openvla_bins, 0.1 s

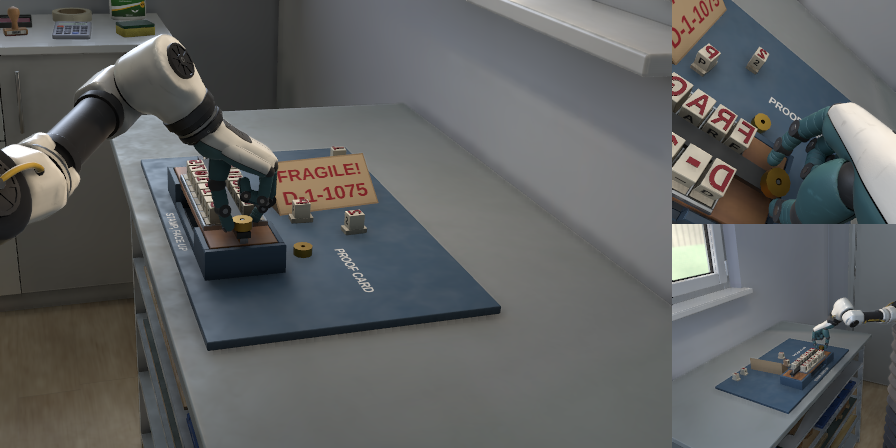R -118 -9 1140, -5 91 41, 95 -8 30, 14, tips 6 26 125, 26 65 126, 7 45 69, -10 42 61, -22 40 56. Base. Camera 548, 5 -91 -41

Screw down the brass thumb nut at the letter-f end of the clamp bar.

128 128 128 128 128 128 25 127 130 128 130 126 128 128 128 128 128 128 128 128 128 128 128 128 128
